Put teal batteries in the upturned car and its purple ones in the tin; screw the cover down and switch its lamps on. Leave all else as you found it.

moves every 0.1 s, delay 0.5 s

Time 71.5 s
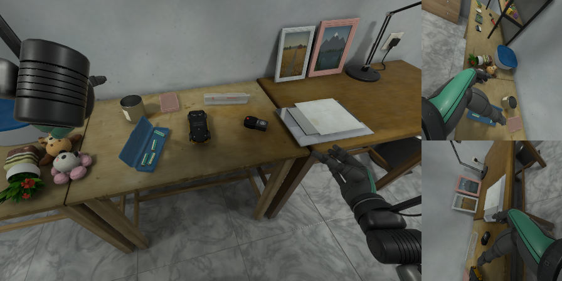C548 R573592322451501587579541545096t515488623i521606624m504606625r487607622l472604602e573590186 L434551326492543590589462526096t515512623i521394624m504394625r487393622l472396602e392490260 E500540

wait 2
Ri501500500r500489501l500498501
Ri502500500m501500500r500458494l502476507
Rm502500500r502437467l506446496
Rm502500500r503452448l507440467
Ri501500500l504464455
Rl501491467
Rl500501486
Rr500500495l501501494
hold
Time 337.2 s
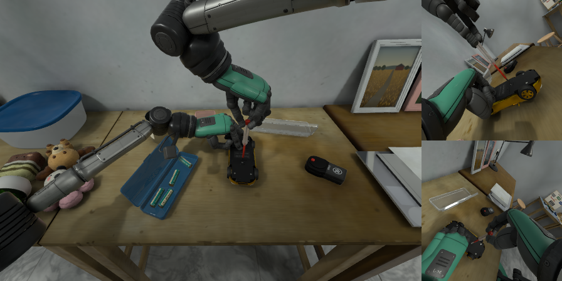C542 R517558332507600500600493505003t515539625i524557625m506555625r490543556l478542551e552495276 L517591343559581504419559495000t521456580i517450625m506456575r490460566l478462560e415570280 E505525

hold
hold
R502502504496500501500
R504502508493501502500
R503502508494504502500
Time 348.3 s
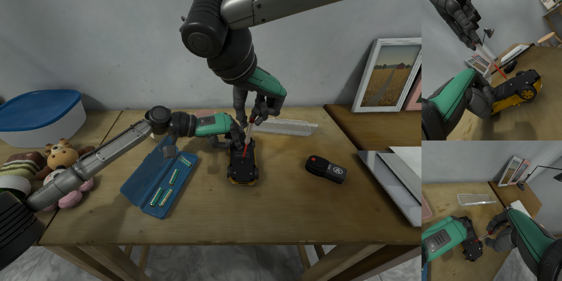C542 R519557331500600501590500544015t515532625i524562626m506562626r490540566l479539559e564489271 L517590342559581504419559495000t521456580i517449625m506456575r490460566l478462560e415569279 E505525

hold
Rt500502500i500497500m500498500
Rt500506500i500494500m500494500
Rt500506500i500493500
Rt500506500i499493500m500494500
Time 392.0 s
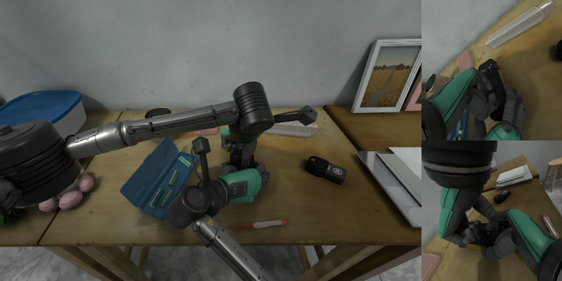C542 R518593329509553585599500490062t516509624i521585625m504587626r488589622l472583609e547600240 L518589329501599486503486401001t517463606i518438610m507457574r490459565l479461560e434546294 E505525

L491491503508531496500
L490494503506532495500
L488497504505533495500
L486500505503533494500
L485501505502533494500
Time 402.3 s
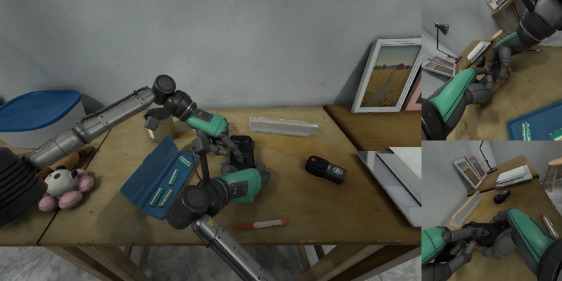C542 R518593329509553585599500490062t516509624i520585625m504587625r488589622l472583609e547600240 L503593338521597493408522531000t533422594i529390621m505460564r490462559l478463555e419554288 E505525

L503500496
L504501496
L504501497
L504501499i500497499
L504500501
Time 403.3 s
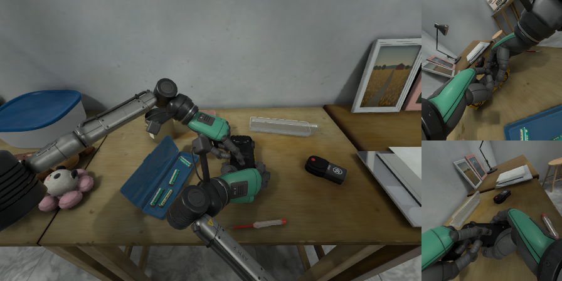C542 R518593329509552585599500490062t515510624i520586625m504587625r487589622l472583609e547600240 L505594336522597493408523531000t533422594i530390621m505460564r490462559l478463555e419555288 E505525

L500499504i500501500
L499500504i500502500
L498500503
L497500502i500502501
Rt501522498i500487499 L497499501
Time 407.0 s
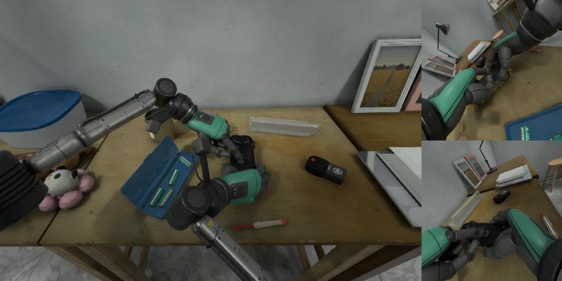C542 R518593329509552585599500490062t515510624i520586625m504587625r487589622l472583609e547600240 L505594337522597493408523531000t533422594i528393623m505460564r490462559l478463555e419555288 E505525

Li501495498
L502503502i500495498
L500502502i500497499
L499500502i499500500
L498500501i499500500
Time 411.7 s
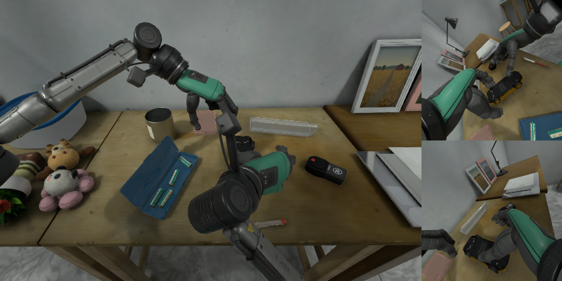C542 R526574324494551586600501507090t515494624i520599625m504599625r487600622l472599605e557601239 L500568340515599497403515519054t515493624i524425626m506422625r490460566l479461559e415542290 E505525

R522486505499490472500e538477499 L499498499500498501500t500498500i500501500m500501500r499500500l500500501
R516485503498492470500e533476502 L499497499500498501500t500496501i500499500
R513485502498492469500e530476503 L500498498500498501500t500496500r500500501
R511485501498492469500e528474502 L500497498500498501500t500498500i500501500l500500499
R511486501498492469500e528473500 L500498499500498501500t500498500i500499500m500499500
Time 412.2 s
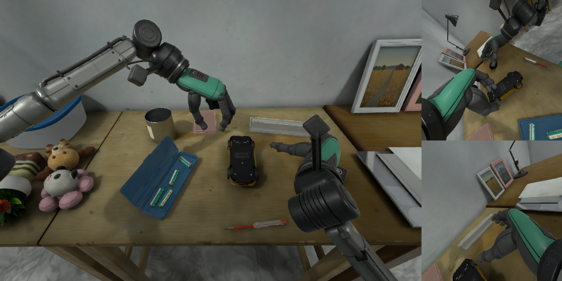C542 R550573332479545587595490528090t515494624i520599625m504599625r487600622l472599605e585596228 L500567339513599498402514516029t515478624i524433626m506433625r490460566l479461559e414541289 E505525

R511485501498493469500e526471499 L500497499i500499500
R511485500497492470500e525468498 L500498498500498501500i500499500
R510482499495491471500e526464496 Ll500500501
R510481497491489473500e526460496 L500498499500498501500
R509477497485488478500e524456499 L500497499500498501500
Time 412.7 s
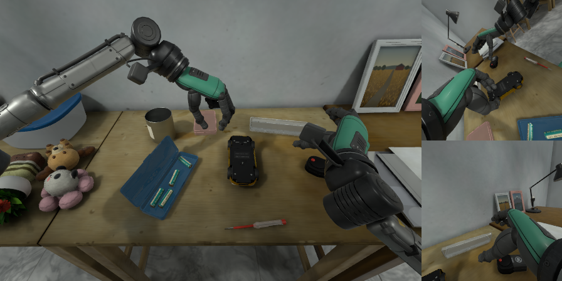C542 R559566333492557582573447544090t515494624i520599625m504599625r487600622l472599605e602584228 L500567338512599498401512512025t515474624i524434625m506434625r490460566l479461560e413541289 E505525

R507476495479488484500e519457503 L500498499500498501500
R503472487475489493500 L500497499501498501500
R500474476471490499500 L500498498
R498476472469491503500
R497477474468491504500 L499499500
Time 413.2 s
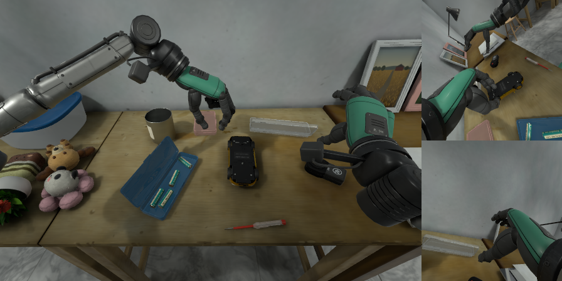C542 R565558333511563577530424558090t515494624i520599625m504599625r487600622l472599605e615567227 L500566338510599499401510509024t515473624i524433625m506433625r490460566l478461560e412540289 E505525

R497478477468491504500
R496479480470491503500
R497486487480494502500
R498494494
hold
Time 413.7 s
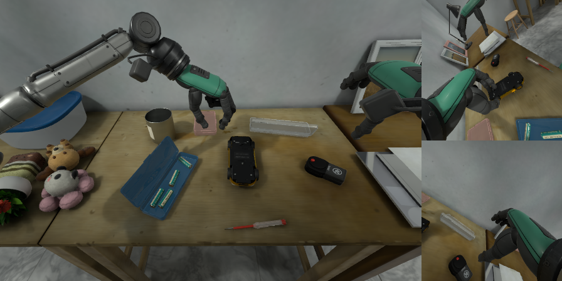C542 R566547324508589546508454588090t515494624i520599625m504599625r487600622l472600605e621550231 L500565338509600500401509507024t515473624i524433625m506433625r490460566l478461560e412539289 E505525

hold
hold
hold
hold
R500500500
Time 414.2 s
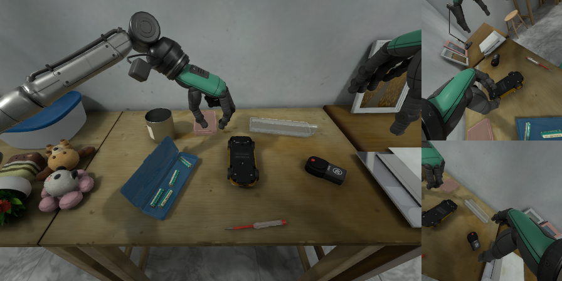C542 R565539314500600509498491600090t515494624i520599625m504599625r487600622l472600605e617547245 L500565338509600500401509507024t515473624i524433625m506433625r490460566l478461560e412539288 E505525

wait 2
Ri501500500
Rt500498500i501502500m500501500r500493500l500499501
Rt500496499i502504499m501503500r501465493l502480505
Rt500495499i502505499m502506500r502446470l506451495
Rt500496499i502504499m502506500r502454454l507443468
Rr502479456l503465452
Rl501491466
Rl500502485
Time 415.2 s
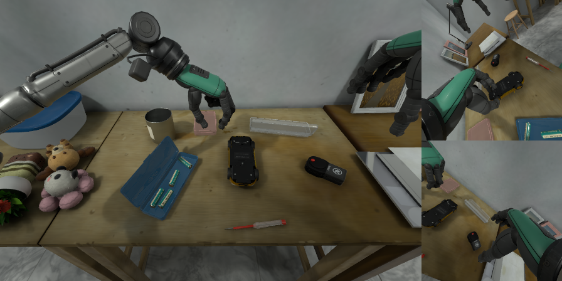C542 R565539315500600509498491600093t515493624i521601625m504600625r487594622l472598606e617547245 L500565338509600500401509507024t515473624i524433625m506433625r490460566l478461560e411539289 E505525

Rr500500497
R499500500t500505501i500491501m500494500l501501497 L505500494499493501500t500498500i500501500m500501500
R498500500499500500500t500510501i500486501m500489500 L512501485499482502500t500493499i500503499m500503499r500500498l501500498
R498500499498500500500t500511501i500487500m500488500 L519501476499473503500t500498500i500501500m500501500r500500499l501500500e485490493
R498499499498500500500t500512500i500489500m500488500 L521501473499469502500t500495498i500503499m500503499r500500499l500500499e488486495
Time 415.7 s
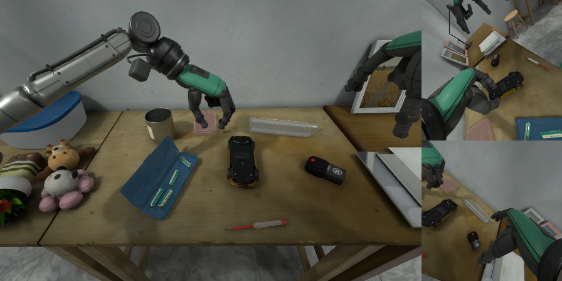C542 R565539315500600509498491600096t515488623i524606624m506606625r490540568l478538563e617547245 L500565338509600500401509507024t515473624i524433625m506433625r490460566l478461560e411539289 E505525

R498500499498500500500t500512500i500488500m500488500e499497503 L521502473498469502500t500502500i500500501m500500501r500500501l500500501
R498500500498500500500t500512500i500487500m500488500e501494501 L521503474498469502500
R498499500498500500500t500512500i500488500m500488500e501492500 L521503474498469503500m500499500
R498500499498500500500t500511500i500488500m500488500e501493500 L521506473498469503500
R498499499498500500500t500510500i500489500m500488500e500494501 L519511473499469502500
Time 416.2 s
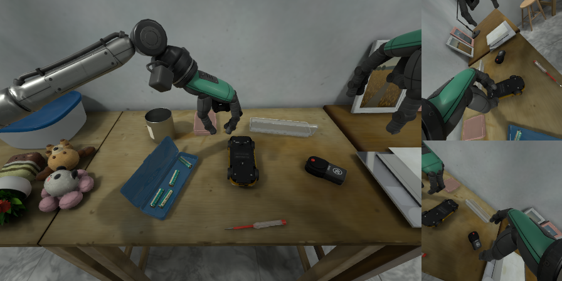C542 R564539314500600507498493600078t515499625i524590625m506594625r490540566l479539560e616547246 L505565331505600501402505480019t515469624i524435625m506435625r490460565l479461559e408537287 E505525

R498500499498500500500t500510500i500495500m500489500 L517519473499469501500
R497499500498500500500t500509500i500497500m500495500 L516524473499468501500
R497500500498500500500t500504500m500496500e500496503 L515529473499468501500
Rt500500499m500499500e501495501 L514532473500469500500
R500500499499500500500t500504499i500497499m500496499r500500499l500500499 L513534472500469500500
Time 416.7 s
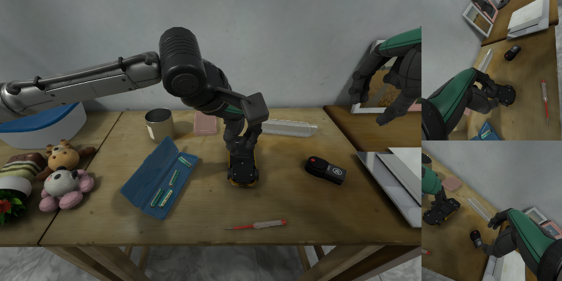C542 R563539314500600503498497600040t515518625i524570625m506575625r490540566l479539560e616544247 L515568318501600500426501433020t515471624i524435626m506435625r490460566l479461560e411530289 E505525

Rt500502500i500499500m500499500r500501500l500499500 L514533472500469501500
Rt500503500i500499500m500498500 L514532472500468501500
Rt500507499i500497500m500497499r500501498l500500498 L511525478500475500500e543513499
Rt500499500i500501500m500501500r500499500l500501500 L506513488500487500500e522503499
Rr500499501 L501503497
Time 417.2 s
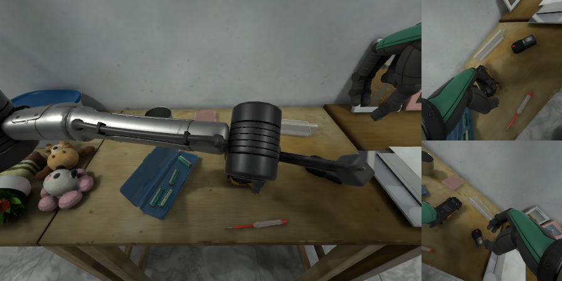C542 R562539314500600500498500600025t515526624i524566625m506566625r490540566l479539560e616542248 L522581304500600500472500404020t515471624i524435626m506435625r490460566l479461560e427531294 E505525

Rt500496501r500500501l501500501
hold
hold
L500500500
R500499500
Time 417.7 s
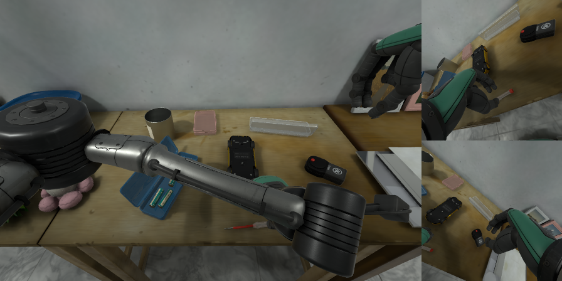C542 R562539314500600500498500600018t515531624i524564625m506564625r490540565l478539559e616542248 L527592295500600501510501401020t515471624i524435626m506435625r490460566l479461560e447538295 E505525

R500499500
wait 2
L499507498
L498513497
L498515498
L499511499
L500509500
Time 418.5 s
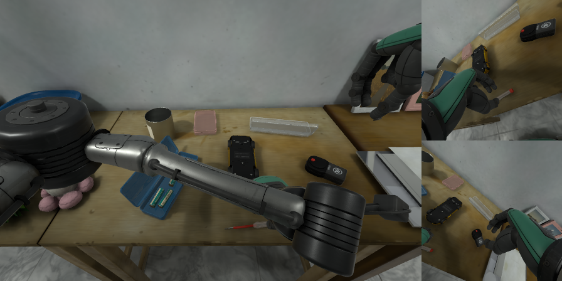C542 R562539314500600500498500600022t515528624i524565625m506565625r490540566l479539560e616542248 L526592295500600500510500400020t515471624i524435626m506435625r490460566l479461560e447538295 E505525

L500508500
L500505500
hold
R501500500
hold
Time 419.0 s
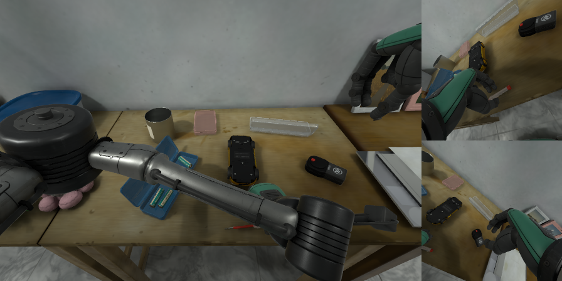C542 R562539314500600500498500600022t515528624i524565625m506565625r490540566l479539560e616542248 L526598294500600500510500400020t515471624i524435626m506435625r490460566l479461560e447541295 E505525

Li500499499
Lt500496501i500506500m500504501
Li500505500m500504500
Lt500496500i500505500m500505500
L499502500t500494500i500506500m500505500
Lt500494500m500505500
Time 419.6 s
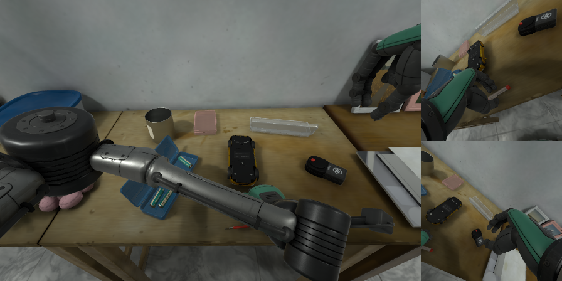C542 R562539314500600500498500600022t515528624i524565625m506565625r490540566l479539560e616542248 L526599294500600501510501400020t515471624i524436626m506435625r490460566l479461560e447541295 E505525

Lt500493500i500506500m500505500
Lt500495498i500502499m500501499
Lt500490496i499504498m500503498r500500499l500500499
L500502501t501484494i498506497m500505497r500500497l500500497
Lt501481494i498508497m500506497l501500497
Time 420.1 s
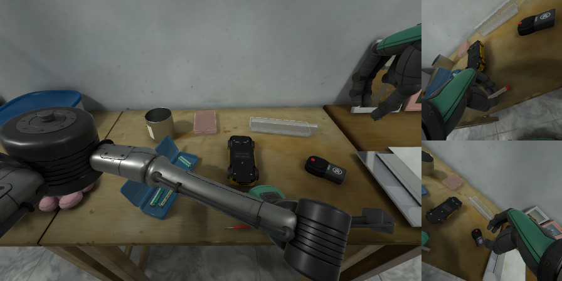C542 R562539314500600500498500600022t515528624i524565625m506565625r490540566l479539560e616542248 L526599294501600500510500400010t515468625i524443626m506442626r490460566l479461560e447541295 E505525

Lr500500497
L499501500t502483495r500500497l501499498
L499502500m499507497r500500497l501500498
Lr500500497l500500498
Lr500500497l500500498
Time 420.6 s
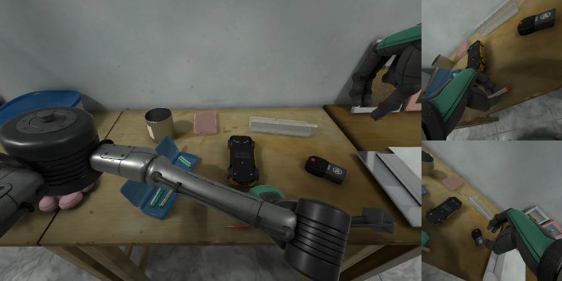C542 R562539314500600500498500600022t515528624i524565625m506565625r490540566l479539560e616542248 L526599294500600500510500400007t515466625i524445625m506443625r490460564l479461558e447541295 E505525

hold
Lr500499498l500499498
hold
hold
Lr499499499l500499499
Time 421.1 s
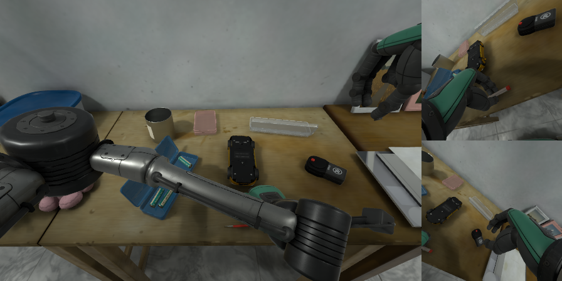C542 R562539314500600500498500600022t515528624i524565625m506565625r490540566l479539560e616542248 L526599294500600500510500400006t515466625i524444626m506443625r490460560l479460554e447541295 E505525

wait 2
R496502500 L500493500r500499499
R492504500 L500485501500500498500
R490505500 L502478503500500491500
R491504499 L503478504501501484500
R490504499 L504480505501502479500
R490505499 L504483505501502478500e467503497
R491505500 L504484506501502477500e467504495
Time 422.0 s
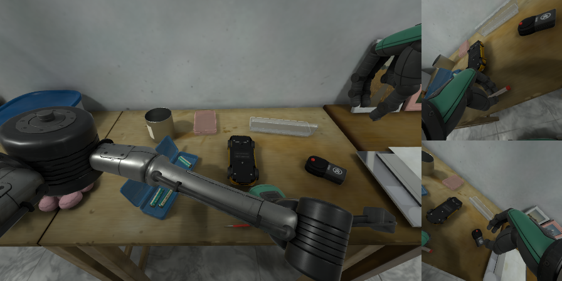C542 R561539314500600500498500600022t515528624i524565625m506565625r490540566l479539560e616542248 L526597294500600500510500400006t515465625i524444626m506443625r490458557l478458551e447541295 E505525

R491505500 L504485507501502478500
R491505499 L504487508501502478500
R491505499 L504488509501502477500
R491505500 L503490510501502477500
R491505500 L503491511501502477500e471515486
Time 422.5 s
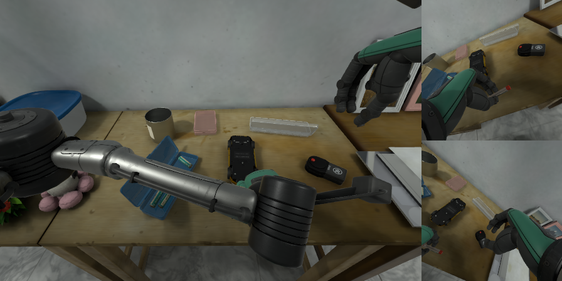C542 R557542314500600500498500600022t515528624i524565625m506565625r490540566l479539560e615543250 L529588296530595500507498400006t515465625i524444626m506443625r490458556l478458551e436541295 E505525

R490504499 L503493512501502477500e474515485
R490504499 L503494513501501477500e477518484
R491505500 L503494513501501477500
R491505500e499497502 L504494513501502477500
R491505500e500494501 L504495513501502477500
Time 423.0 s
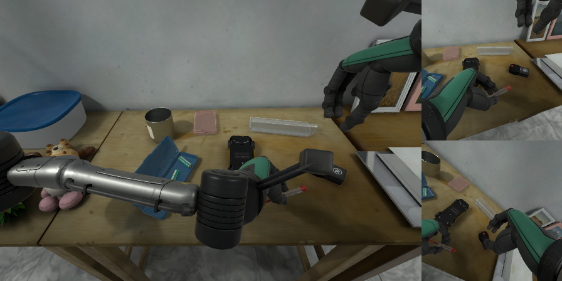C542 R552545314500600500498500600022t515528624i524565625m506565625r490540566l479539560e613544252 L533581300564577499503497400006t515465625i524444626m506443625r490458556l478458551e420547291 E505525

R491504499e501494501 L504495513501502478500
R491505499 L504495513500502478500
R491505500 L505495513500502477500
R491505500 L506496513501502477500e510551469
R491504499 L505497512501501479500t503484495i498509497r500499499e517555463
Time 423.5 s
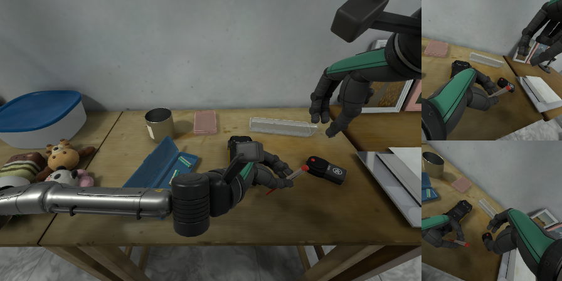C542 R547547314500600500498500600022t515528624i524565625m506565625r490540566l479539560e611545255 L536576307589546497498497400006t515465625i524444626m506443625r490458556l478458551e409556283 E505525

R494502499 L502498508500500486500
hold
hold
L500500500500499499500
hold
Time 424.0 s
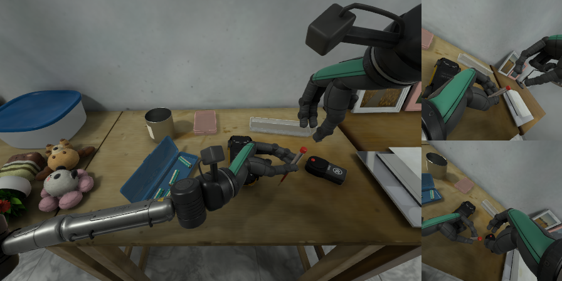C542 R543550314500600500498500600022t515528624i524565625m506565625r490540566l479539560e610544256 L539572313599509493493499400006t515465625i524444626m506443625r490458556l478458551e408573273 E505525

hold
hold
R500507501
R500515501
R500519501
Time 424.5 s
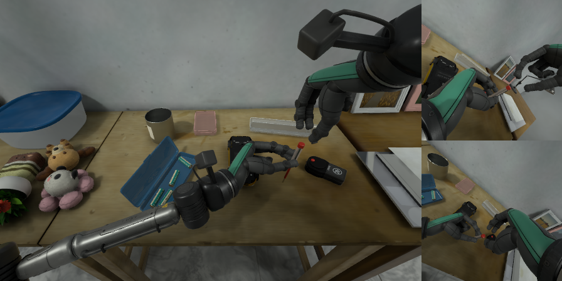C542 R542550314500600500498500600022t515528624i524565625m506565625r490540566l479539560e609544257 L539571314600500494494500400006t515466625i524445626m506444625r490457556l478458551e411583266 E505525

R501517501
R501515501 L500499500
R500513500
hold
hold
hold
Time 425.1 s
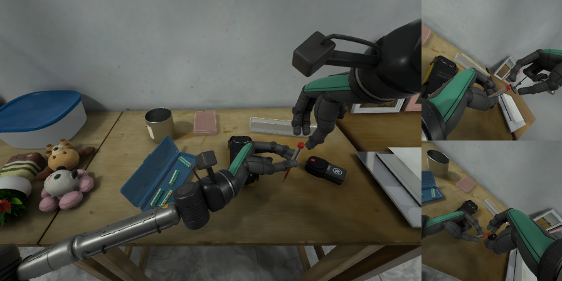C542 R542555314500600500498500600022t515528624i524565625m506565625r490540566l479539560e610546256 L539572315600500494494500400006t515466625i524445626m506444625r490457556l478458551e411583265 E505525

Rt500504500i500498500m500497500
R500500500t500506500i500495500m500495500
Rt500506500m500495500
Rt500505500i500495500m500495500
Rt500505500i500495500m500495500
Rt500505500i500495500m500495500
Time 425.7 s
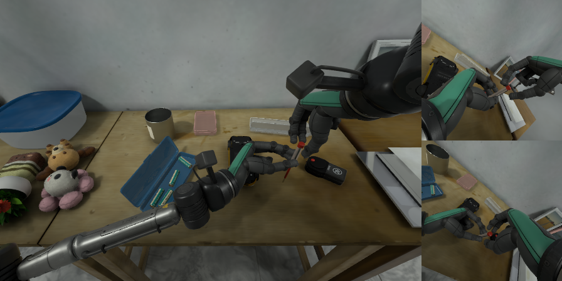C542 R542560314500600500498500600022t515528624i524565625m506565625r490540566l479539560e611548254 L539571315600500494494500400006t515466625i524445626m506444625r490457556l478458551e411583265 E505525

Rt500503500i500495500m500495500
Rt500500499i500500499m500495500
Rt500506498i499497499m500499499
Rt501511496i499496498m500498497r500500498l500500498
Rm500498498r500500497
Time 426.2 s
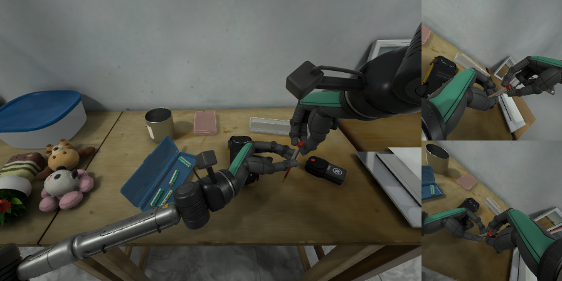C542 R542560314500600500498500600008t515536625i524559626m506558625r490540566l479539560e611548254 L539571315600500494494500400006t515466625i524445626m506444625r490457556l478458551e411583265 E505525

Rt501509497r500500497l501500497
Ri499495499r500500497
Rm500496498r500500497l501500498
Rr500500497l500500498
hold
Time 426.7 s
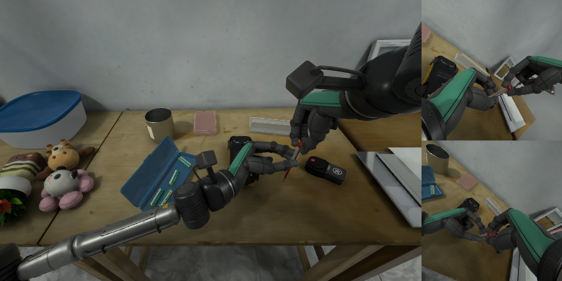C542 R542560315500600500498500600004t515537624i524557626m506555625r490540566l479539559e611548254 L539571315600500494494500400006t515466625i524445626m506444625r490457556l478458551e411583265 E505525

Rr500501497l500500498
hold
hold
Rt501508498r500501498l500501499
hold
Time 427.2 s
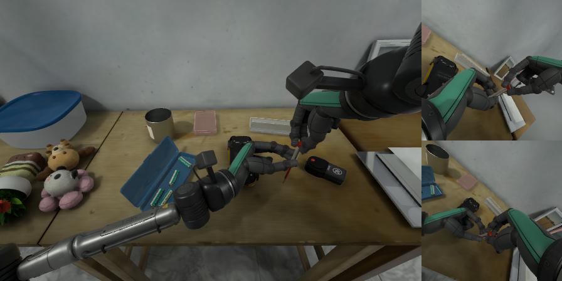C542 R542560314500600500498500600003t515538624i524557626m506555625r490540560l479539555e611548254 L539571315600500494494500400006t516466625i524445626m506444625r490457556l478458551e411583265 E505525

hold
Rr499502499l500501499
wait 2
Lt501492498i499505498m500503499
Lt499500500i500501500m500501500
Lt500501500i500499500m500499500
Lt500501500i500498500m500498500
Lt500501500i500497500m500497500
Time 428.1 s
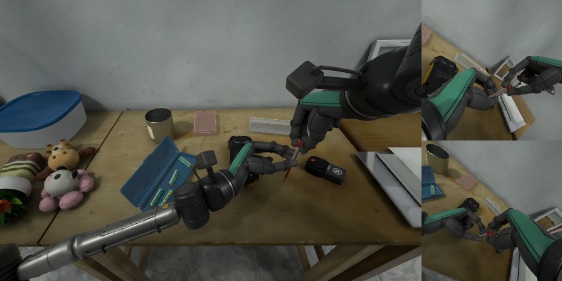C542 R542560315500600500498500600003t515538624i524557626m506555625r490543556l478541552e611548254 L539571315600500494494500400006t516466625i524445626m506444625r490457556l478458551e411583265 E505525

Lt500502500i500497500m500497500
Lt500507499i500491500m500492500r500500503l500501502
Lt500505499r500501504l500502505
Lt500502499r500502507l500501504
hold
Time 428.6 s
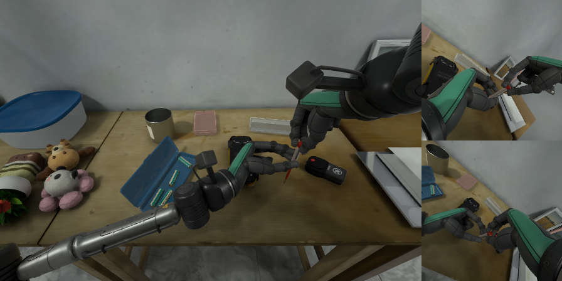C542 R542560314500600500498500600003t515538624i524557626m506555625r490543556l478541552e611548254 L539571315600500494494500400011t515468625i524443626m506442625r490457556l478458551e411583265 E505525

Lr500499503l501500502
Lr500500502
Lr500500502l500500502
Ll500500502
Lr500501501
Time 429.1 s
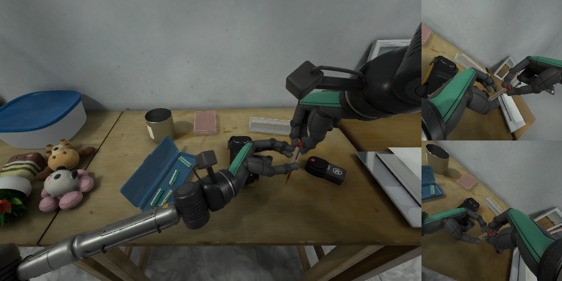C542 R542560314500600500498500600003t515538624i524557626m506555625r490543556l478541552e611548254 L539571315600500494494500400024t515473624i524434626m506434625r490459562l478460556e411583265 E505525

Lr500501501
Ll500501501
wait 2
L489500500l501500500
L477499502501501501500e481496490
L468496506508504504500e472484494
L467492511515507508500
L468488516523510512500
L470487519527512515500
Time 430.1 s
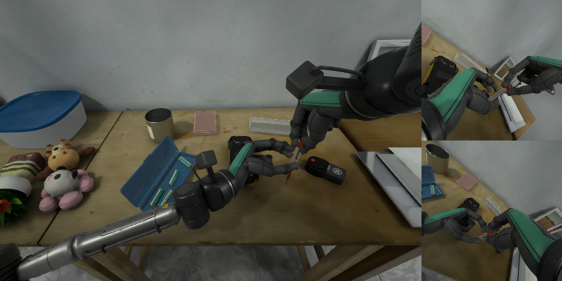C542 R542560314500600500498500600003t515538624i524557626m506555625r490543556l478541552e611548254 L539571315600500494494500400024t515473624i524433626m506434625r490460566l478461560e411583265 E505525

Rt502508498i498494498 L470486521530513516500
L472487520531513517500
L478491520530514517500
L486495520530514517500
L495501521530513517500e511488517
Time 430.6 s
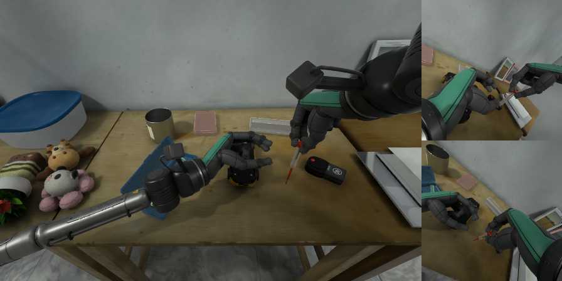C542 R542560315500600500498500600003t515538624i524557626m506555625r490543556l478541552e611548254 L526570318598512487485517403024t515473624i524433626m506434625r490460566l479461560e399573265 E505525

L502506521530513517500
Rt501509497 L508510521530513517500
L511511521530513516500
Rt501510497 L513513521530513517500
L512512520528512516500
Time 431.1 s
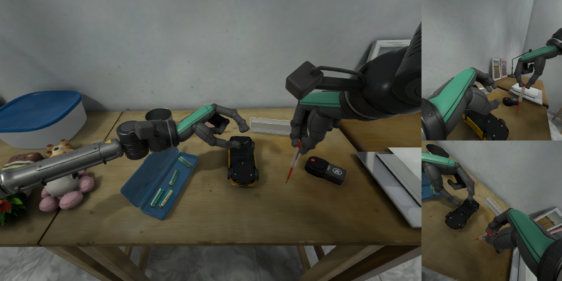C542 R542560315500600500498500600004t516537625i524557626m506555625r490543556l478541552e611548254 L513567329586548481454554430024t515473624i524433626m506434625r490460566l479461560e393553273 E505525

L507507513519508510500
Ri499493497
hold
L500499499
hold
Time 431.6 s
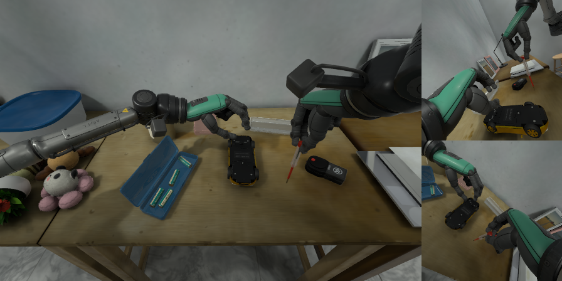C542 R542560314500600500498500600003t516538625i524557626m506555625r490543556l478541552e611548254 L516573340565576497426563477024t515473624i524433626m506434625r490460566l479461560e404550283 E505525

Rt501511496
Rm499496498
L501499499
hold
hold
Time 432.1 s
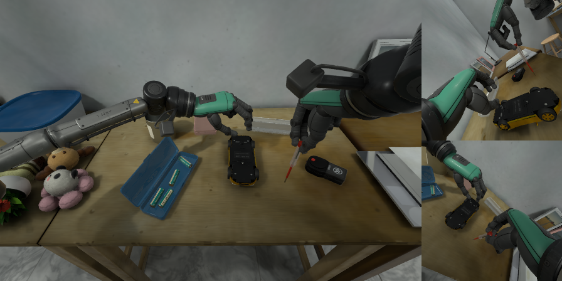C542 R542560314500600500498500600003t516538625i524557625m506555625r490543556l478541552e611548254 L518575343558581505419559493024t515473624i524433626m506434625r490460566l479461560e409549285 E505525

hold
Lt504498501i500496500m500499500
Lt528485497i502475500m501488503r500500505l500500501
Lt546467485i502454493m500455502r498491535l500500514
Lt544451468i502436475m499437493r494448553l493479540
